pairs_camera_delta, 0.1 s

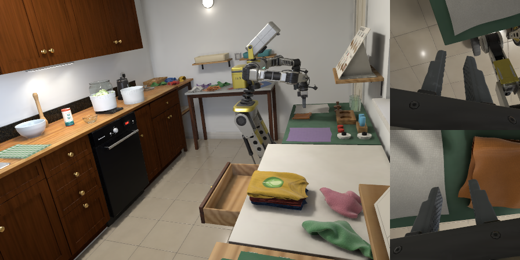R 832 -184 2240, 12 96 24, -25 27 -93, 35. L 852 -353 2466, 13 94 31, -77 29 -57, 24. Base. Camera 1501, -14 -94 -31

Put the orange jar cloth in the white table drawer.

R: position x=+0 y=-5 z=-14 rotation rx=-0.1 ry=-8.2 rz=-2.6 grip=+10 | L: position x=+0 y=+0 z=+0
